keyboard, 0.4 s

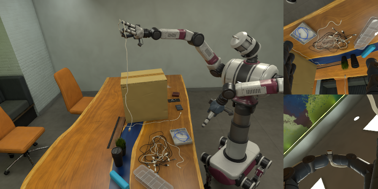R -150 194 1275, -95 -15 -27, 31 -55 -77, 5, tips 0 -13 129, 23 86 142, 0 10 130, -23 87 141. L 356 706 979, -33 91 24, -59 0 -81, 126, tips 0 76 145, 23 -74 147, 0 -74 147, -23 -74 147. Camera 1915, -4 46 89, 100 8 0

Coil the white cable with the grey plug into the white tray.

R> d4 r19 w2 k41 q6 l9 x5
